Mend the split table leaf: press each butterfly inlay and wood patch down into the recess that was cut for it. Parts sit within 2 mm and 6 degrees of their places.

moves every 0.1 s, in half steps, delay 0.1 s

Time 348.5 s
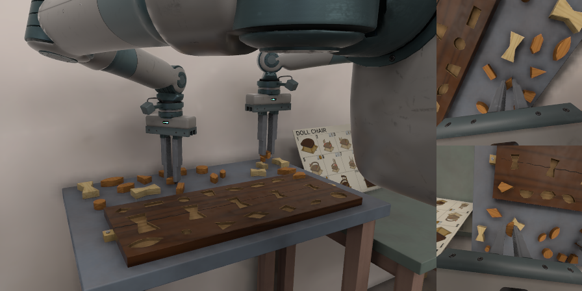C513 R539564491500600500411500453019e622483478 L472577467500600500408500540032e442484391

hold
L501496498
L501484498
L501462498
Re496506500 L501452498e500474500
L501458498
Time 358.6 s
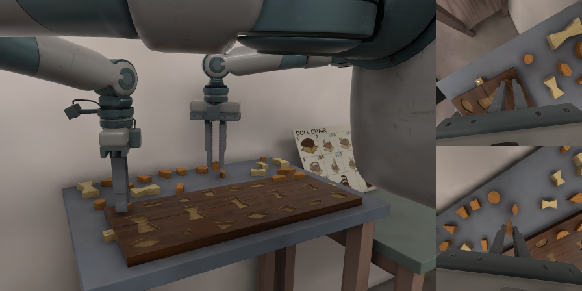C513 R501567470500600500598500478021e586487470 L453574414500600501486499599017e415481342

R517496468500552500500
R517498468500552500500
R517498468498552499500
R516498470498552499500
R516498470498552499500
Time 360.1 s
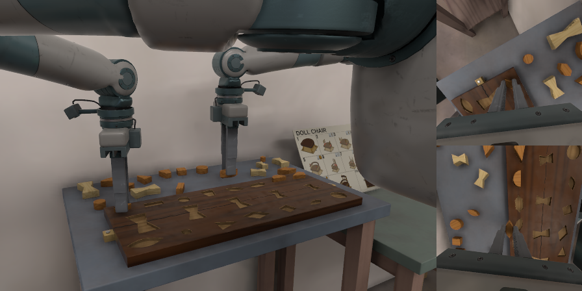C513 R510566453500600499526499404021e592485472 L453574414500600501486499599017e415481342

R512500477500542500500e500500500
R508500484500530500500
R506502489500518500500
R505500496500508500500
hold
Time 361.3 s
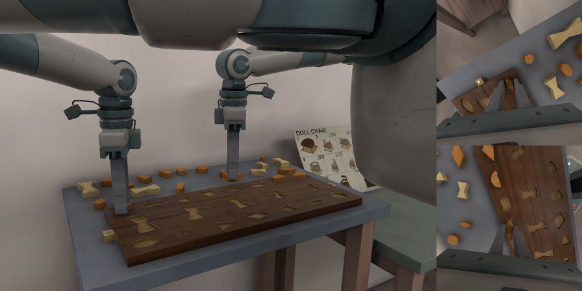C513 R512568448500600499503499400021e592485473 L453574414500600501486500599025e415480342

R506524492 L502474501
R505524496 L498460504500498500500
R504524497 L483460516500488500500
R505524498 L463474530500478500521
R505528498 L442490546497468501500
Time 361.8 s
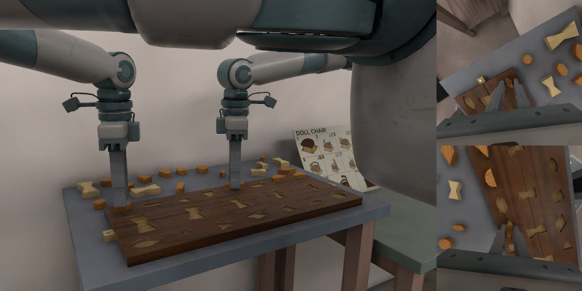C513 R513573446500600500503500400021e592489472 L451569415500600501483499599025e415478341

R505530498 L429500557498462499500
R505530498 L429504557500462500500
R505528498 L439506551500466500500e508504532
R504518500 L456506536499476502500
R503506499 L474506523
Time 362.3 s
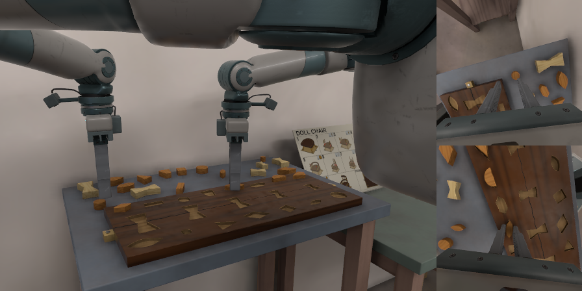C513 R513573446500600500503500400021e593489472 L438569425501600500460501592046e416479347

R503504499 L488504510501494503500
R503502499
hold
hold
L503496499500500500500
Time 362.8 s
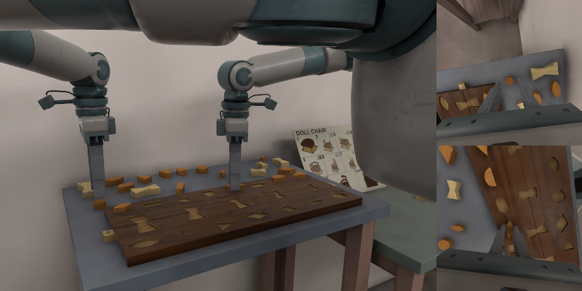C513 R513573446500600500503500400021e593489472 L436570427500600500456500590046e417479348

hold
hold
R503502499500500500510 L503522499500500500492
R503500499500500500508 L503544499
L503548499
R501492498 L503532499
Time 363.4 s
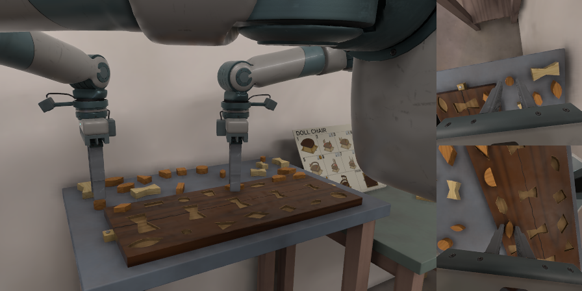C513 R513574446500600499503499400029e593489472 L436572427500600500456500590038e417480348

R503476499 L503514499
R504458505500504500500 L503502499500500500475
R514454530500516500500
R524462558500528500509
R536476590500540500500
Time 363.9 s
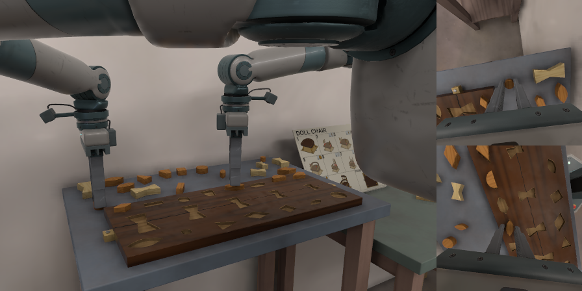C513 R513569447500600499501499400029e593487473 L436577427500600500456500590025e417483349

R543486611500548500500 L503494499
R548492623502552501500 L504476500
R550496628502554501500e557498512 L510456498
R551498629502554501500e553498510 L532444499
R551498629502554501500e545496508 L559444500
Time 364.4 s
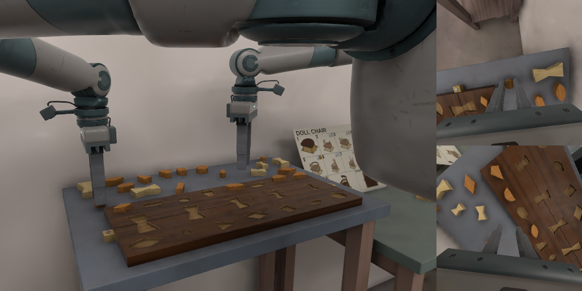C513 R521566468500600500470500405038e605485476 L436574428500600500456500590024e417482348

R551498629500552500500 L589458502
R551498629500552500500 L609470504e514484542
R549498630502552501500 L621482503e519486553
R550500628502554501500 L625492503
R550502628502554501500 L628496502
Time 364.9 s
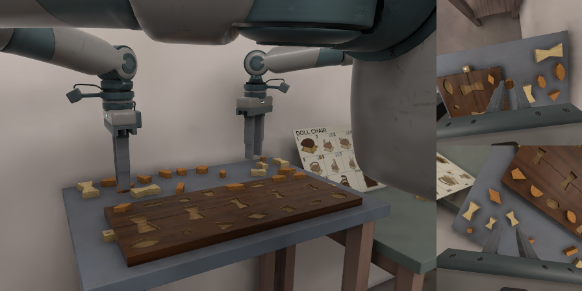C513 R530566494500600499437499422038e613485477 L452566428500600500456500590024e418477353

R549506626503552499500 L625498503
R545512612503548499500 L613500501
R537518592503544499500 L594500502
R527516564502532501500 L565500501
R516512538 L539500498
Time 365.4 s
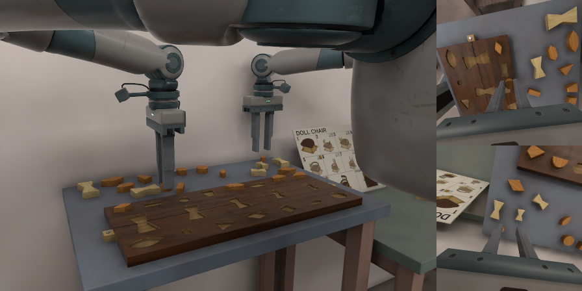C513 R539568520500600500413500451038e613488477 L477566429500600500456500590024e424478367

R507506517502508501500 L520500497
hold
R500498500
hold
hold
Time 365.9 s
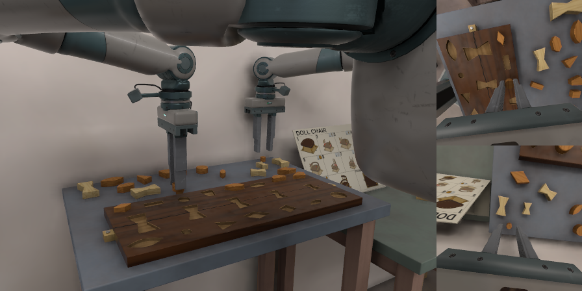C513 R541570523499600500410499456038e612489477 L480567429500600500456501590024e425478368

R501522498500500500492e483510498 L512508499
R501544498 L521516500
R501548498 L522524498
R503534499 L516526500e508514515
L510524498e506510510
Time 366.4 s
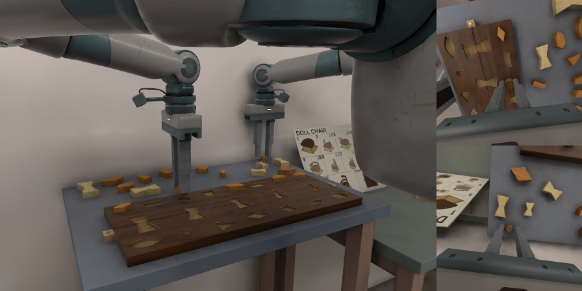C513 R540576523499600500410499456030e611491477 L483569429500600499456501590024e426479370

R502504496503500499477 L505522498
L502524496
R501498498 L500524496
R501498498500500500500 L498530495
R500494500 L500534496
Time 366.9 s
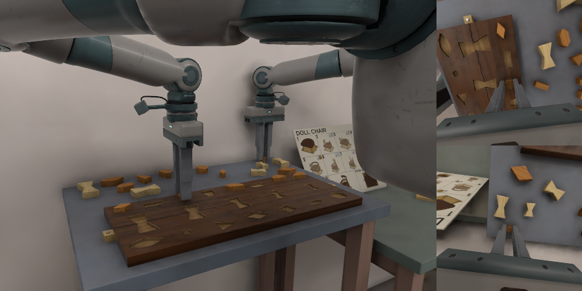C513 R541577523500600501410500456017e611492477 L483573429500600500456500590024e426481371

R501476498 L500528496500500500500
R500454500
R500442500 L502516496
R500444500 L502506496
R500460500 L504502497
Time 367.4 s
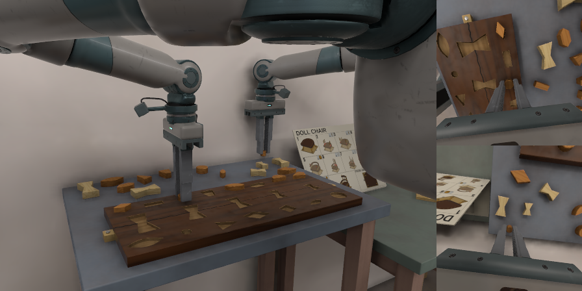C513 R541569523500600501410500456017e612488477 L483574429500600500456500590024e426482371

hold
hold
hold
hold
hold
R491498470 L504500497500500500510
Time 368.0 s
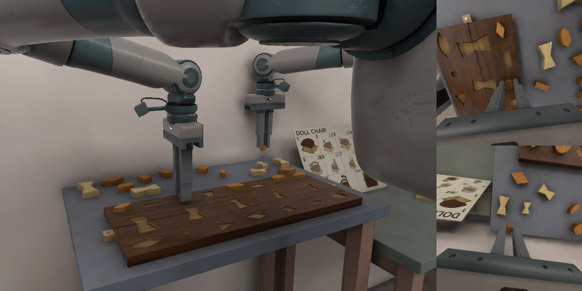C513 R540567523500600501410500456017e612487477 L483574429500600500456500590024e426482371

R478498439 L504500497500500500508
R462498401
R452496377 L501492498
R446496363 L498474499
R445498357 L494458503500498500500
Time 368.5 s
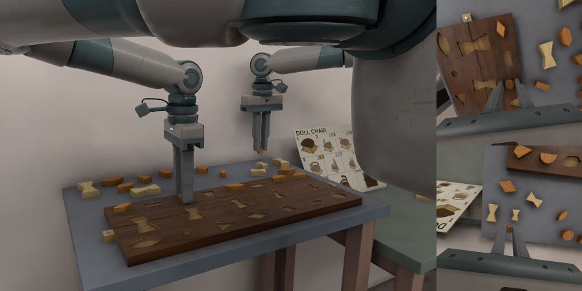C513 R535567508500600501410500456017e614486477 L484573429500600500456500590032e426481371

R446498355e468500496 L474454515500494500500
R446500354e464500495 L450462530500488500509
R446498355e452502493 L423476547500484500500
R446498355e444500491 L405484560500482500500
R444500355 L395492566500480500500
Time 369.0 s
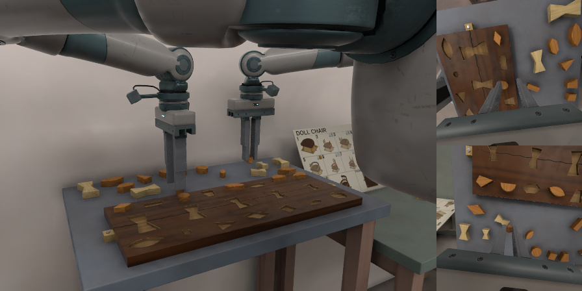C513 R525567483500600501410500456017e609486477 L477567433500600500452500588041e425478369

R446500355 L391496569500480500500e503508506
R446498355 L388500570502480501500e507504513
R446496355 L391506569501480503500e514510525
R446498355 L403514559501482503500e514520525
R445498357 L419518550501484503500e514524525
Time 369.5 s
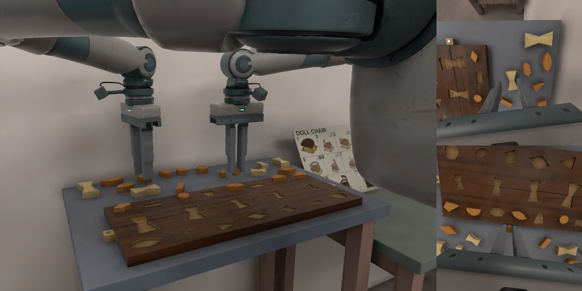C513 R513567454500600501410501456017e595486474 L455566447501600500440501580041e426479369

R445498357 L444516536502488501500e511520522
R446500355 L468512522e509512516
R448500355
R447498356
R446498355
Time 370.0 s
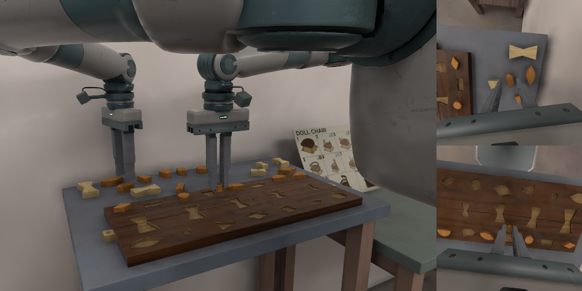C513 R501567423500600501410501456017e572487463 L444570454501600500434501575041e427482373

R445498360
R451498374
R461498395
R475498428 L503498499
R487498457
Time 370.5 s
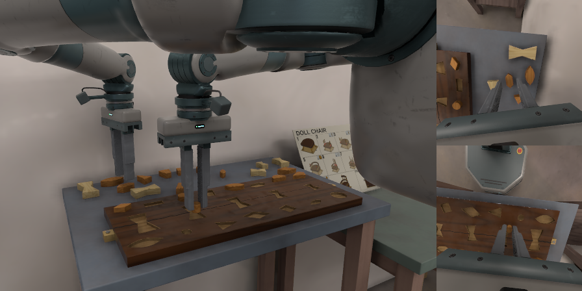C513 R491567398500600501410501456017e555489450 L443570454501600500434500575041e427482373

R495498479
hold
hold
hold
R498506487
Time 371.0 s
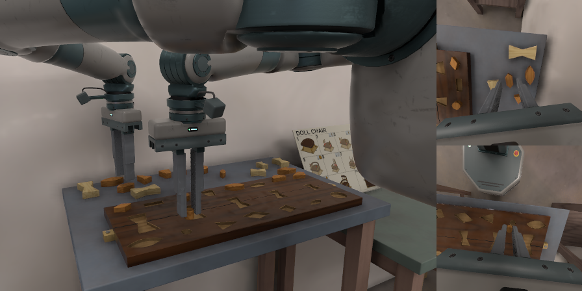C513 R490567394500600501410500456017e553489449 L444570454501600500434500575041e427482373

R495516479
R493524478
R497526485
R499524493
R502522496
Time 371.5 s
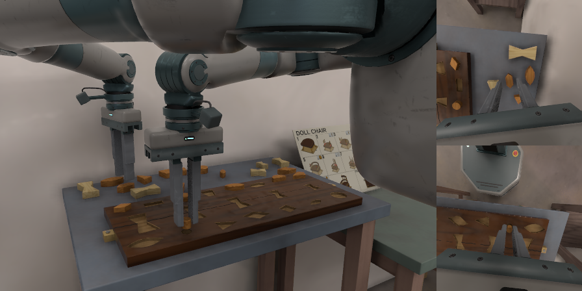C513 R489571391500600501410500456017e551492447 L443570454501600500434500575041e427482373

R503522499
R504522500
R504524500
R504524500
R504526500
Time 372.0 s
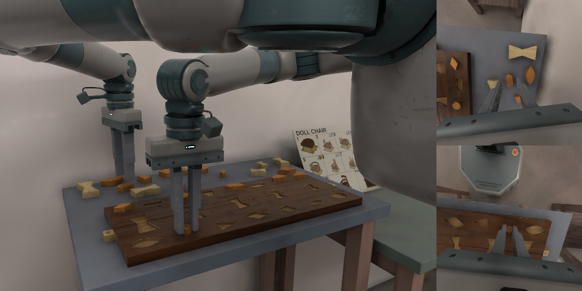C513 R489574391499600501410500456017e552494447 L444570454501600500434500575041e427482373

R504524500e502508501
R503514499500500500500
R503504499
R503502499
hold
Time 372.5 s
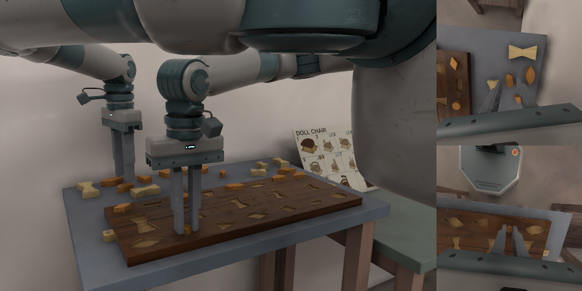C513 R489574391499600501410500456017e551493447 L444570454501600500434500575041e428482373

hold
hold
hold
hold
R503500499500500500510 L503522499500500500492
R501498498500500500508 L503544499
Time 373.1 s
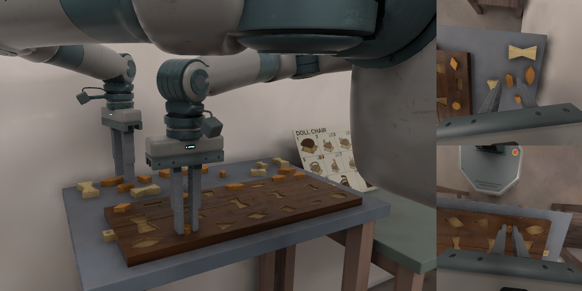C513 R489574391499600501410500456017e551493447 L444570454501600500434500575041e427482373

L503548499
R503492499 L502534501
R504476500
R508460506500496500500 L503504499501500503476
R520456531500486500500
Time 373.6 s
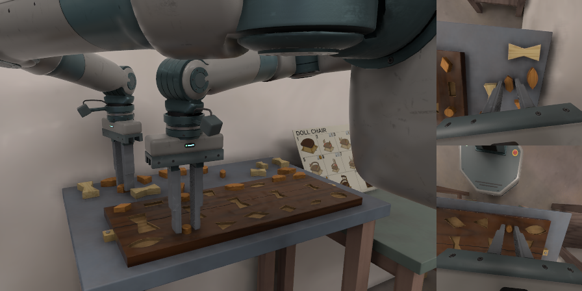C513 R489572391500600500410500456025e551493447 L443577454501600500434501575022e428486373

R534462559500474500540
R553476592500464500540 L503498499
R564486613500458500535 L503494499
R571492626500456500500 L504476500
R573494632500454500500e611486573 L510456498
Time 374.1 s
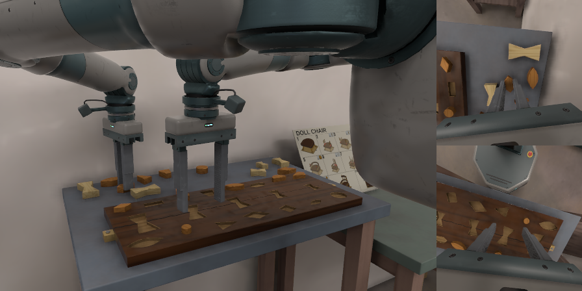C513 R498566409499600500423500436075e566488459 L444576454500600500434500575021e428486373

R574496633500454500500e612484566 L533442497500502500500
R575498631500454500500 L563442497e509468514
R577500632501454498500 L597458497498506499500e516474525
R574496633501452498500 L621468499498506499500e524474536
R576500633501452498500 L635484497498508499500e529488543
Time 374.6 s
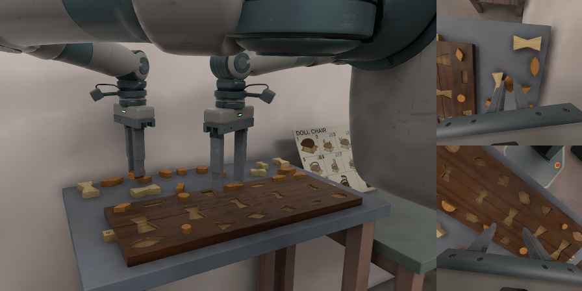C513 R510566432499600500444499417075e584485469 L453567454500600500435500576021e428481374

R574500633500452500500 L638492496500506500500e534496547
R574498633500454500500 L640494497500506500500e538500552
R574498633502454501500 L641498496500506500500e544502557
R574498633502454501500e593502518 L641498496500508500500e548502559
R575500631503454499500 L641500496501508498500e555502563
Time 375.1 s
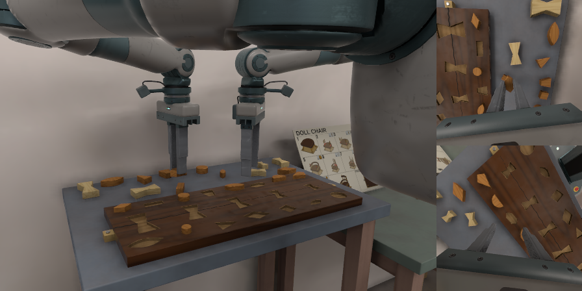C513 R525566459499600499474499403075e605483476 L481566454500600500439500579021e435479383

R574500633501454498500 L641500496499508497500e562504567
R574496633501452498500 L638498496499506497500e566500567
R574496633500452500500 L638498496498506499500e571502567
R574498633502452501500 L636498495500506500500
R574502633502454501500 L623500495500508500500
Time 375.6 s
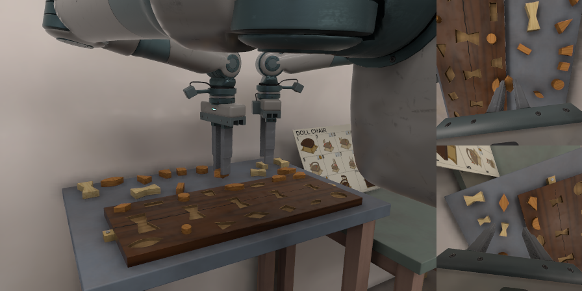C513 R539566486500600499506499400075e622484478 L508566454500600500443500582021e446478396

R572506629503454499500 L602500495
R566514614503456499500 L570500496501504498500
R554516594503462499500 L542500497
R536516564503472499500
R520510538
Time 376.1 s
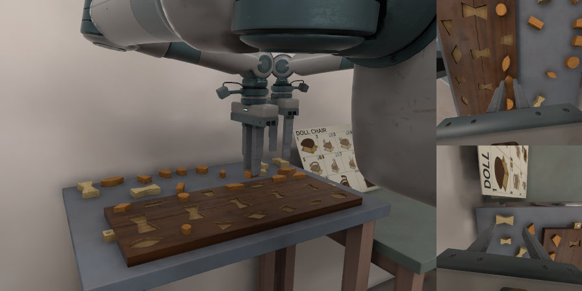C513 R553569511500600499536499407075e630487478 L525567454500600500445500584021e458480405

hold
R503500506
hold
hold
hold
hold
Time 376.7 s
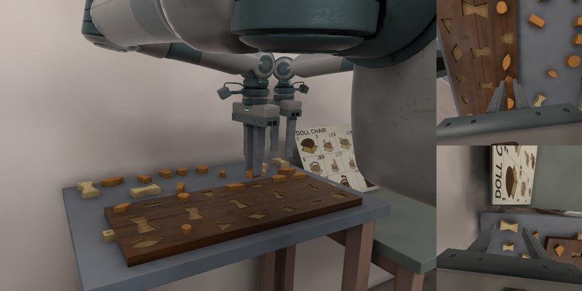C513 R554570513500600500539500408075e630487478 L525567454500600500445500584021e458480405

R499498497500498500500
hold
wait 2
R499522497500500500492e492510498 L508506498
R499542497e487522500 L517516498
R499546497e488524498 L520524497
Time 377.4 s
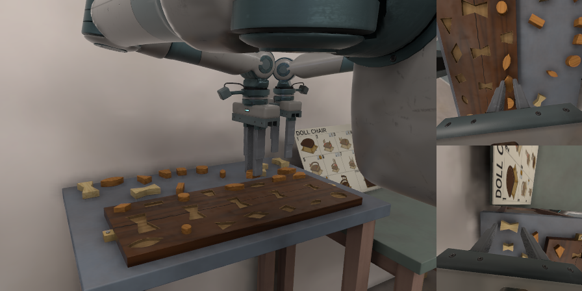C513 R554572513500600500540500408067e630488478 L526568454500600500445500584021e459480406

R499534497e489520499 L515528497
L506522497
R500504496500502500475 L502522496
L500522496
R499496497500500500500 L497526496
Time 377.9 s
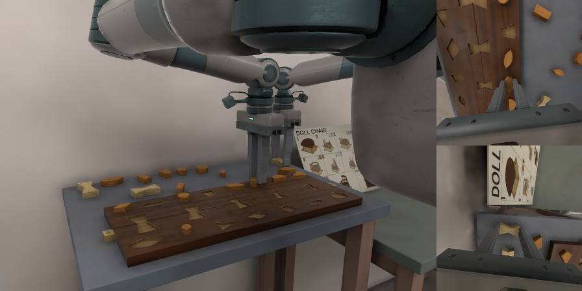C513 R554577513500600499539499408053e629490478 L528573454500600500445500584021e460484407

L497528496
R499494497 L496530495
R498476499
R498456499
R499442502 L497516496
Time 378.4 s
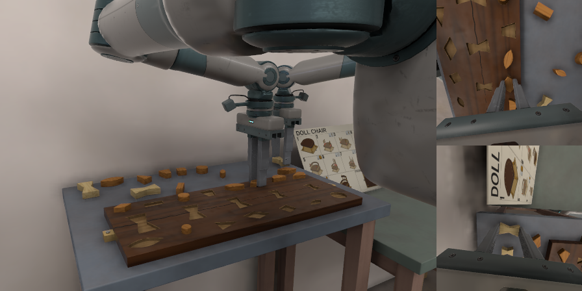C513 R554574513500600500540500408053e629489478 L528574454501600500445500584021e460485407

R500444500 L499504497
R500458500 L499502497
hold
hold
hold
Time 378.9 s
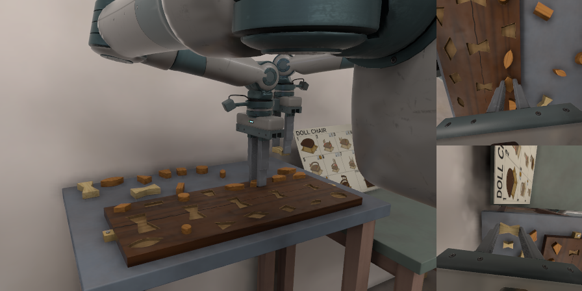C513 R554567513500600499540499408053e630485478 L528574454501600500445500584021e460485407

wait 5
R497498496
hold
hold
L499500497499502502510
L499500497499502502508
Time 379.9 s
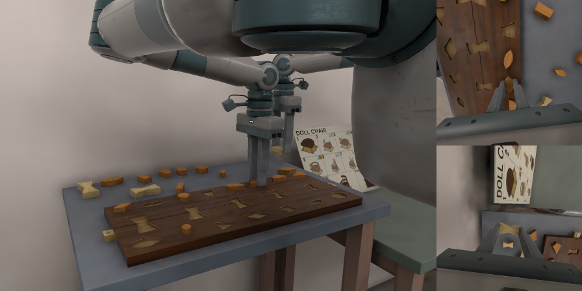C513 R554567513500600499540499408053e630485478 L528574454501600500445500584024e460485407

hold
L499492497
L498476499500498500500e497482501
R498498495 L493458501501494498500
R489498474500498500500 L471454512503478499500
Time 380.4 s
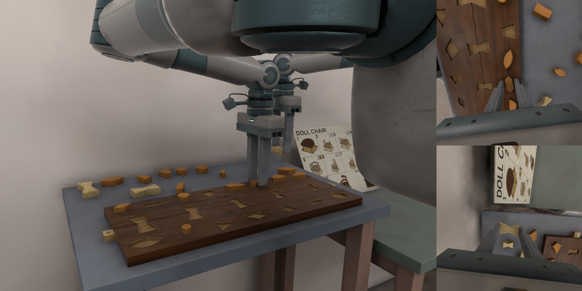C513 R553567513500600499540499408053e630485478 L528571454500600500445500584029e460482407

R477498445500496500500 L444462525503462499523
R460498413502494501500e488498501 L411474539503446499500
R450496390500494500500e477494501 L390484550504436497500
R445498378500492500500e468494501 L378492555504430497500
R443498372498492499500 L374496558504428497500
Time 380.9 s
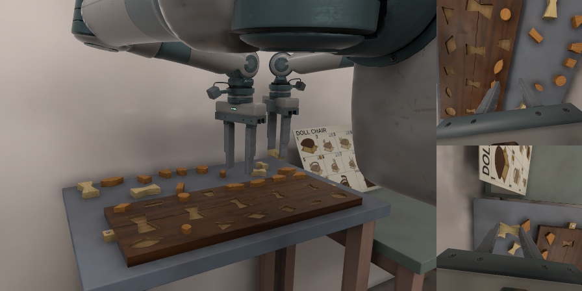C513 R547567500500600500542500409053e630485478 L514566460501600501423500564052e455480403

R444498371498492499500 L374498558503428499500
R444498371498492499500 L373498559504430500500e476508481
R444498371500492500500 L374498558504430500500e484506487
R444498371499492502500 L373498559506430501500e490504493
R442498370499492502500 L374502558505428503500
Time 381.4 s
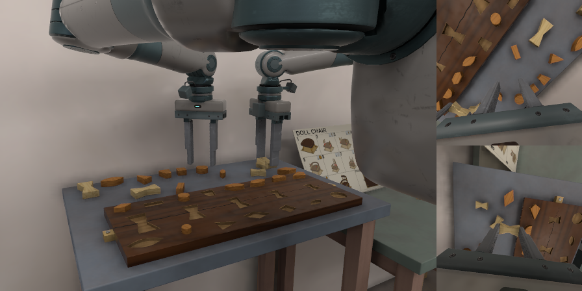C513 R535567472500600500548500412053e619484478 L487566473500600504401500515052e447481397

R442498370497492501500 L379504558505430503500
R444498371498492499500 L391512551504434502500
R444498371498492499500e411504484 L409516542504442502500
R444498371500492500500e408504481 L437516530504458502500
R445498373500492500500e404502476 L462512516504476502500
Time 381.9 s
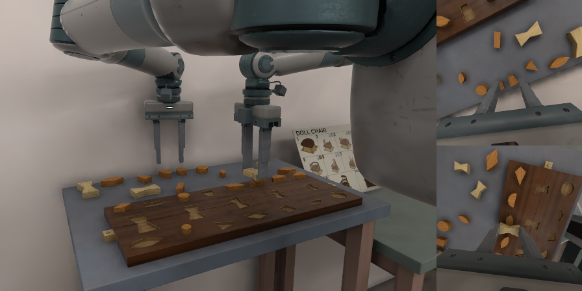C513 R525567449500600500552500415053e606485476 L467568483498600505403499475052e448483398

R452498386
R460498404499494502500
R474498434
R485498460 L502496501
hold
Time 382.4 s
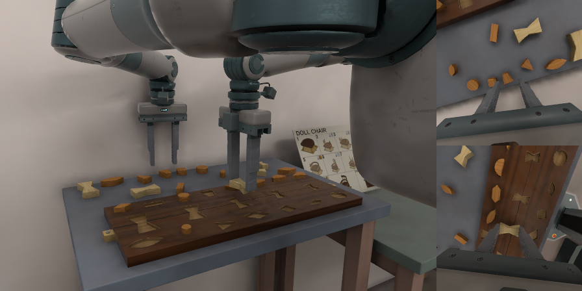C513 R516567430500600500555500417053e590485472 L463570484497600506405499468052e448485398

hold
hold
R501498498
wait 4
R503500499 L504498497
hold
hold
R503498499 L503498499
hold
hold
hold
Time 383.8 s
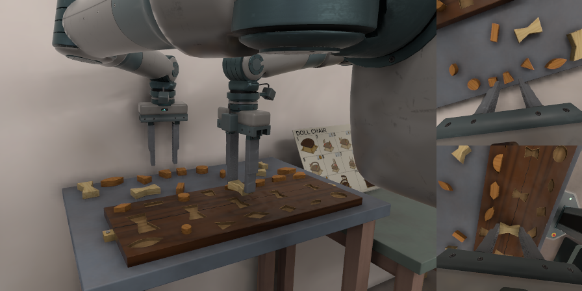C513 R516567428500600500556500417053e588486471 L464570485497600506405499468052e449485398

R498506490 L503522499500500500492
R494516481 L501542498
R493524478 L502546496
R495526484 L501534498
R498524490
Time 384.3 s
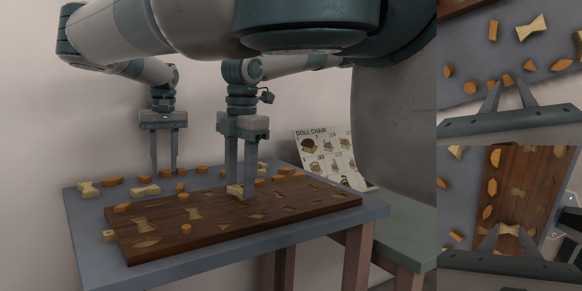C513 R515569426500600500556500417053e587487471 L464575484497600506405499468044e449488399

R500522496 L503504499502500501475
R503524499500500500500
R504528500
R504532500
R507538499 L501494498
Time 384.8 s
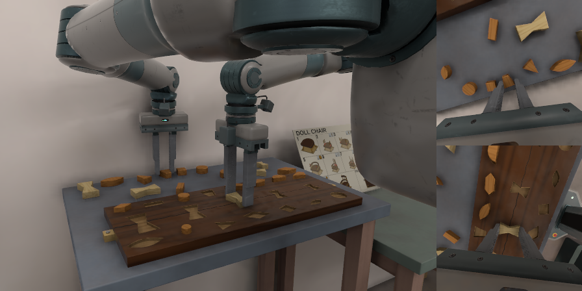C513 R515574426499600499556500417053e586491470 L464577484497600507405499468031e449489399

R507536499 L501474498e503484506
R506534501 L500454500e501470503
R504518500 L499442502
R503504499 L502444501
R503500499 L502460501
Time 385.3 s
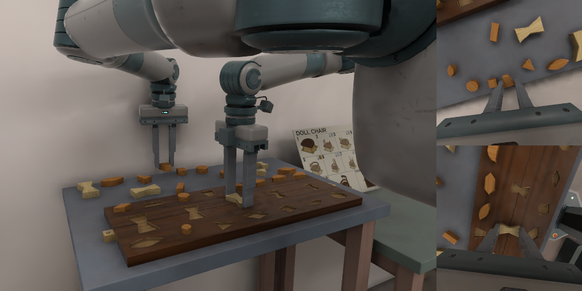C513 R515574426500600500556500417053e585491470 L464570484497600507405499468031e449486398

hold
hold
hold
hold
hold
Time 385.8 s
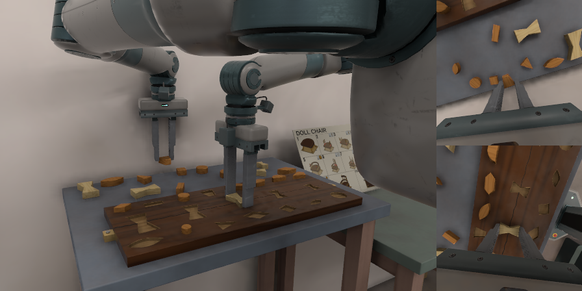C513 R515574426500600500556500417053e586491470 L464567485497600507405499468031e448483398

R503500499500500500510
R503498499500500500508
hold
R503494499
R503476499
R506458506 L506498494
R519454528500498500500e527466512 L519498474
